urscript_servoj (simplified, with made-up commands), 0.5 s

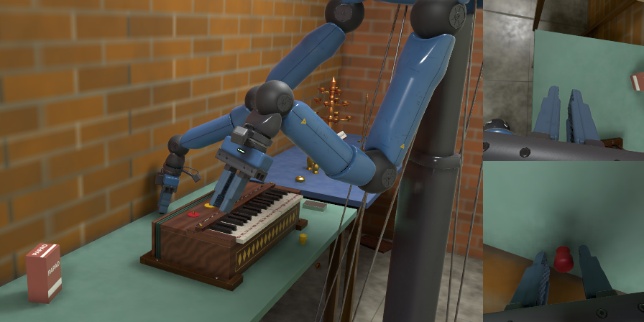R joints 31 35 29 8 -52 -31, 569 -482 24, 24 -2 -97, 8 100 0, 39. L joints 10 15 114 0 -101 -150, 576 305 322, 46 8 -88, 58 -78 23, 15. Torso joints 785. Base. Camera 833 1236 677, -29 -92 -27, -96 29 4
right: servoj([0.5408, 0.6089, 0.5114, 0.1367, -0.9026, -0.5339])
right: rq_move(150)
left: servoj([0.1783, 0.2604, 1.9925, 0.0004, -1.7642, -2.6236])
left: rq_move(216)
set_torso([0.785])
set_base([0.000, 0.000, 0.0000])

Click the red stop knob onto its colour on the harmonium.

right: servoj([0.5407, 0.6073, 0.5173, 0.1362, -0.9069, -0.5332])
right: rq_move(255)
set_base([0.000, 0.000, -0.0002])
